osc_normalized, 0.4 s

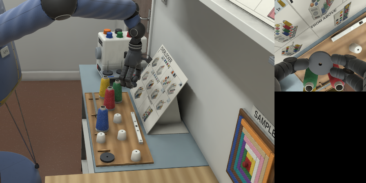R 770 -127 133, -2 0 -100, -42 -91 1, 44, tips 0 -35 159, 15 31 160, -15 32 160. Base. Camera 786 -1750 905, 1 90 -45, 100 3 8

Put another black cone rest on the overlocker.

[0.021, 0.550, 0.081, 0.009, 0.022, -0.438, 0.62, 0.000, 0.000, 0.000, 0.000, 0.000, 0.000, 0.000, 0.000, 0.000, 0.000, 0.000, 0.000]
